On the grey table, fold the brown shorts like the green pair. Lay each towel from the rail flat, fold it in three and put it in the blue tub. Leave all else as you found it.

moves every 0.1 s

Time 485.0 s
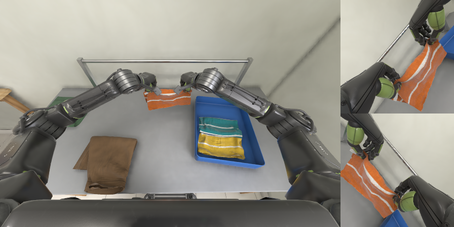C552 R519600365501596529467473590000t518546621i521560626m504558625r487552622l473555609e593581295 L475600365500596529465527410000t517453620i522440625m504441624r487444622l472443610e399579296 E500552

L506498499 B501463500
B501454500
B501449500
B500444499
B500441500
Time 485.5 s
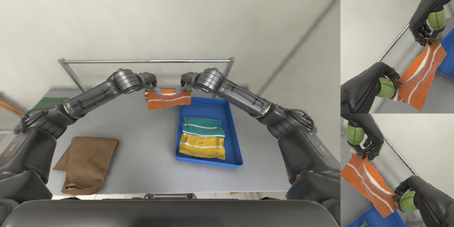C552 R519600365501596529467473590000t518546621i521560626m504558625r487552622l473555609e590581295 L475600365500596529465527410000t517453620i522440625m504441624r487444622l472443610e395579296 E500552

B501441500
B501443500
B501446499
B500451500
B500459500
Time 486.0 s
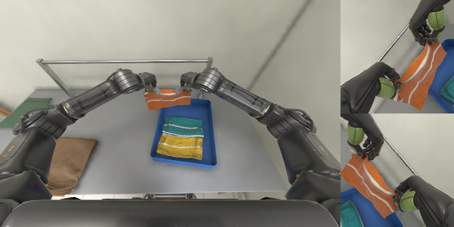C552 R518600365500596529467473590000t518546621i521560626m504558625r487552622l473555609e589581295 L474600365500596529465527410000t517453620i522440625m504441624r487444622l472443610e395579296 E500552

B500468500
B501477500
B500488500
hold
hold
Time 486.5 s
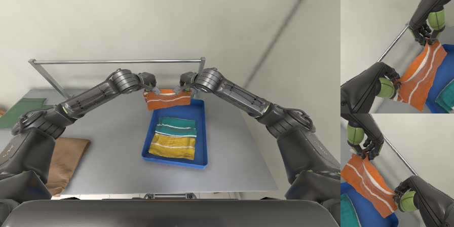C552 R518600365500596529467473590000t518546621i521560626m504558625r487552622l473555609e591581295 L474600365500596529465527410000t517453620i522440625m504441624r487444622l472443610e397579295 E500552

hold
hold
hold
hold
hold
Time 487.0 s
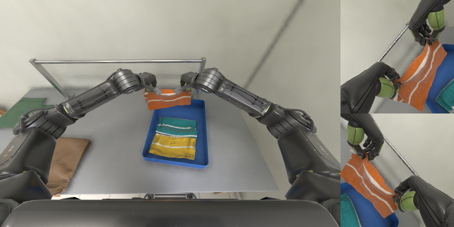C552 R518600365500596529467473590000t518546621i521560626m504558625r487552622l473555609e592581295 L474600365500596529465527410000t517453620i522440625m504441624r487444622l472443610e398579296 E500552

hold
hold
R504499501 L504499502
R509499503501501500500 L509499506501501500500
R514499505501502500500 L515499510501502500500
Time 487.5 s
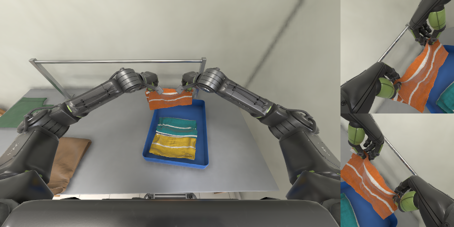C552 R521600366501596529468472591000t518546621i521560626m504558625r487552622l473555609e594580295 L477600367500596530464528411000t517453620i522440625m504441624r487444622l472443610e400579297 E500552

R517500507501503500500 L518499513501503500500
R519501509501503500500 L519500515501503500500
R519501510501503500500 L520501516501503500500
R519501510502503500500 L519501516502503500500
R517501510502503500500 L517501515502503499500
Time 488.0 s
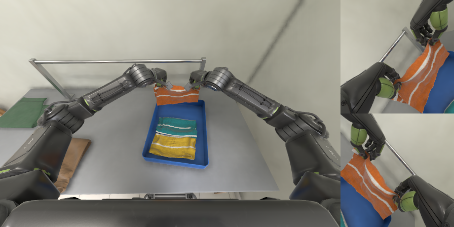C552 R531601371503595531473471592000t518546621i521560626m504558625r487552622l473555609e598580291 L488601376502595531459529414000t517453620i522440625m504441624r487444622l472443610e410579302 E500552

R514502510502503500500 L514502515502503499500
R512502510501504500500 L512503515502503500500
R510503510501504500500 L510503514502504500500
R508504511502503500500 L508503514
R505505511502502500500 L506504513501502499500
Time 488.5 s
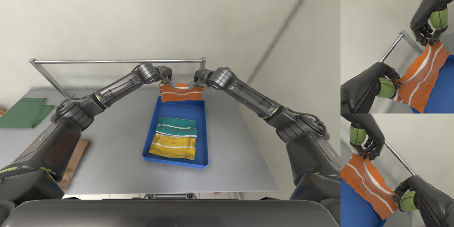C552 R538603378505594534479468592000t518546621i521560626m504558625r487552622l473555609e598581290 L494603385504594533454531417000t517453620i522440625m504441624r487444622l472443610e417579305 E500552

R504506511502502499500 L504506512502503499500
R502510511 L502511512
R501515510502501500500 L501515511502500500500
R501517510502500500500 L501517510e508505500
R501517509502500500500t501518491 L501517508502500500500e507505500
